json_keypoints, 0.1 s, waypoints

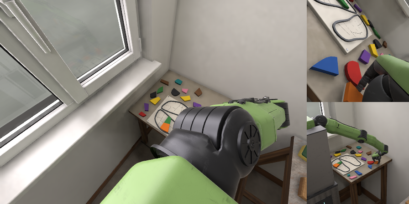R 17 -669 35, 8 -24 -97, 96 27 1, 16, tips 15 25 124, 15 69 125, 7 44 69, -10 41 61. Base. Head -49 56. Camera 97 -54 760, 37 -43 -82, -75 -66 0
{"arm": {"points": [7.3, -639.7, 150.6, -0.4, -673.6, 34.3, 34.4, -664.0, 34.8], "thumb": [14.9, 25.1, 124.3], "index": [14.7, 68.8, 125.1], "middle": [6.5, 43.7, 68.6], "ring": [-10.1, 41.2, 61.2]}, "base": [0.0, 0.0, 0.000], "head": [-0.851, 0.969]}

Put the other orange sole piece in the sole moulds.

{"arm": {"points": [101.8, -646.6, 188.0, 88.7, -661.8, 69.2, 108.7, -655.1, 68.0], "thumb": [15.1, 29.3, 123.6], "index": [15.0, 64.9, 124.5], "middle": [6.5, 43.7, 68.5], "ring": [-10.1, 41.3, 61.2]}, "head": [-0.844, 0.969]}
